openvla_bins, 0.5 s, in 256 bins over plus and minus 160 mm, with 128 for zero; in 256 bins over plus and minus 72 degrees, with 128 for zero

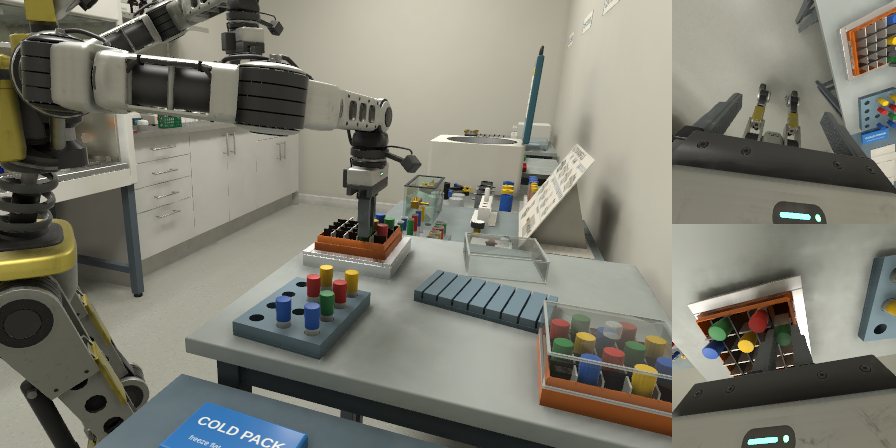R 57 8 889, -3 96 28, -35 25 -90, 20. L -197 -292 1019, -2 96 28, 51 25 -82, 110. Base. Camera 337, 3 -96 -28

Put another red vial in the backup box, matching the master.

128 128 128 128 128 128 74 128 128 128 128 128 128 255 128 128 128
